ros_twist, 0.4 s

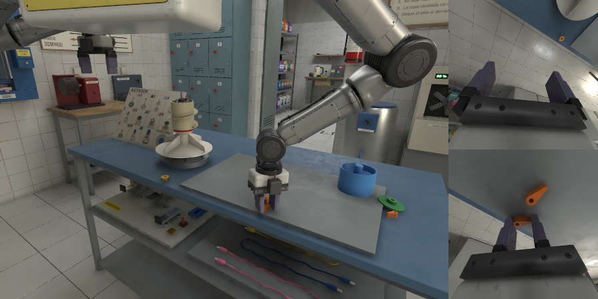R 181 -250 32, 0 0 -100, 53 -85 0, 30. L 289 344 375, 0 0 -100, 0 -100 0, 94. Base. Camera -438 -314 404, 90 27 -33, 29 -96 1

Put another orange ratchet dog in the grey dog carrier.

right_twist: {linear: {x: 0.002, y: 0.004, z: 0.030}, angular: {x: 0.00, y: 0.00, z: 0.01}}
right_gripper: {position: 0.027}
left_twist: {linear: {x: 0.000, y: 0.000, z: 0.000}, angular: {x: 0.00, y: 0.00, z: 0.00}}
left_gripper: {position: 0.094}
cmd_vel: {linear: {x: 0.000, y: 0.000}, angular: {z: 0.000}}
